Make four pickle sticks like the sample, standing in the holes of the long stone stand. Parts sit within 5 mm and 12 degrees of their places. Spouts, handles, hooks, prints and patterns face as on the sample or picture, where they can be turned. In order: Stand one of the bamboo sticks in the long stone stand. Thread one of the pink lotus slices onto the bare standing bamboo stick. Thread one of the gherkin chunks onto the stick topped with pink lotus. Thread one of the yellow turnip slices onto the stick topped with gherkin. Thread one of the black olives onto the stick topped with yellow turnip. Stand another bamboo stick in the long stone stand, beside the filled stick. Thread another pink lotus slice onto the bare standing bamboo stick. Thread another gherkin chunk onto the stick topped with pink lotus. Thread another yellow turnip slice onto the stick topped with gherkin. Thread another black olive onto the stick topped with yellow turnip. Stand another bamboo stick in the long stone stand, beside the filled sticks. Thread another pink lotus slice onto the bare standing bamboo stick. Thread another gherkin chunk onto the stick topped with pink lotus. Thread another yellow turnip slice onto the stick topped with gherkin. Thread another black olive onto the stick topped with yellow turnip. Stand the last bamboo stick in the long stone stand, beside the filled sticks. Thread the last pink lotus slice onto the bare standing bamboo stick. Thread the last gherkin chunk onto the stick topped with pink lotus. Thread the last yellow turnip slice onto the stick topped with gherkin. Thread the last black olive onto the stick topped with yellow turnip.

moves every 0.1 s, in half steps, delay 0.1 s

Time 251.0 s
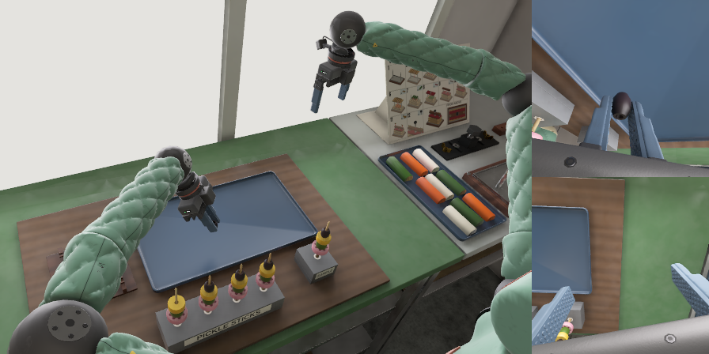C542 R562655500500600500573500569110e686620479 L490707425549587493514500599020e451635304

L466440414e490488425
L463450407e490496417
L462452405500500500500e492498416
L463454407e494500420
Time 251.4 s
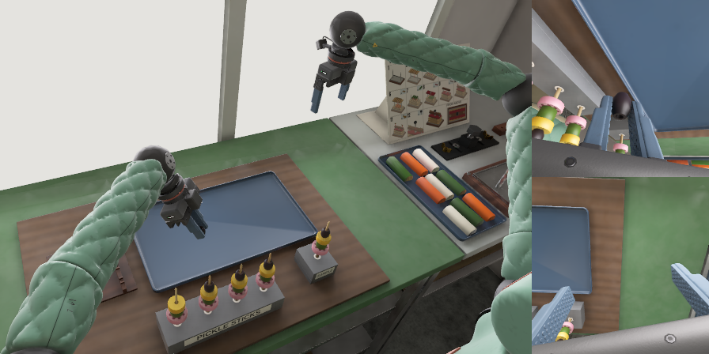C542 R562655500500600500573500569110e686620479 L484697410549587493514500599020e449632290

L464452404e496502416
L464454404e499506416
L462452405e501508420
L464452404e503510423
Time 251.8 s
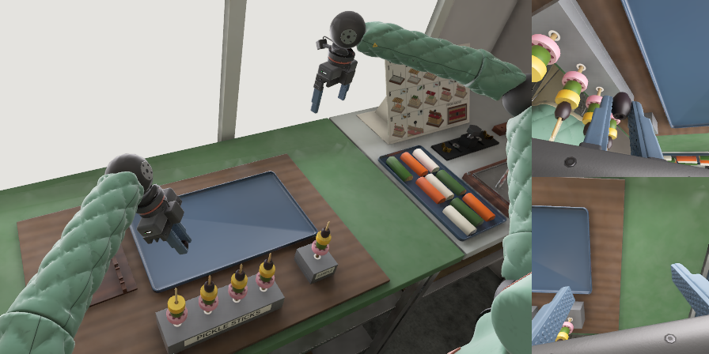C542 R562655500500600500573500569110e686620479 L476688391549587494513500599020e448631270

L464452408e506510426
L468458413e507512435
L473462424e506512448
L479470444e504508463
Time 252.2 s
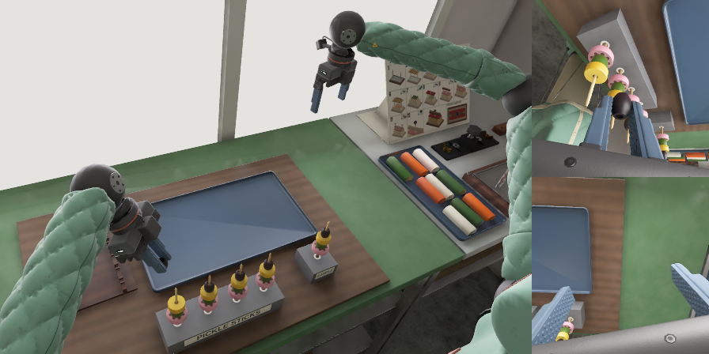C542 R562655500500600500573500569110e686620479 L469680373549587494514499599020e450633251

L486478461
L492484474
L496488483
hold
